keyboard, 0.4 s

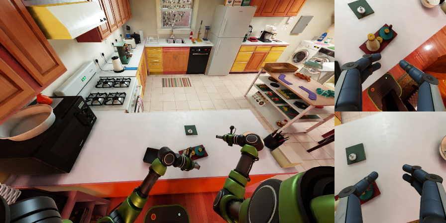R 421 736 436, 7 82 57, 99 2 -15, 54, tips 0 -36 146, 12 35 147, -12 35 147. L 156 713 256, 45 81 36, 77 -15 -62, 40, tips 0 29 145, 12 -28 146, -12 -28 146. Base. Camera 1837, 0 72 69, 100 -1 0

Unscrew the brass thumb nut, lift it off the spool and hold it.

R> d4 f3 w3 L> d4 f2 w3 B 51 70 -1.1
